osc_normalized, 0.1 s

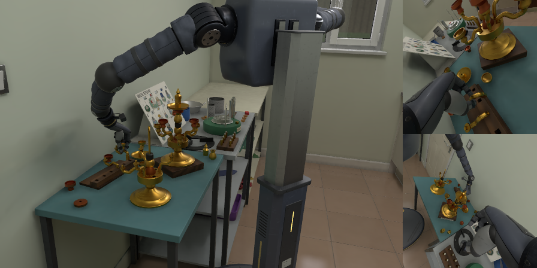R 374 -177 489, 0 0 -100, 28 96 0, 25, tips 15 19 124, 15 74 125, 6 44 74, -10 40 66, -21 40 59. L 491 350 101, -6 5 -100, -43 90 7, 0, tips 15 -37 124, 16 -58 125, 7 -45 63, -11 -42 56, -22 -41 51. Base. Camera -824 814 656, 79 -52 -33, -54 -84 3

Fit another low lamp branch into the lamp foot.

[0.000, 0.000, 0.000, 0.000, 0.000, 0.000, 0.50, 0.000, 0.000, 0.000, 0.000, 0.000, 0.000, 0.000, 0.000, 0.000, 0.000, 0.000, 0.000, 0.000, 0.000, 0.000, -0.099, -0.036, 0.050, 0.002, -0.001, -0.111, 0.99, 0.000, 0.000, 0.000, 0.000, 0.000, 0.000, 0.000, 0.000, 0.000, 0.000, 0.000, 0.000, 0.000, 0.000, 0.000, 0.000, 0.000, 0.000]
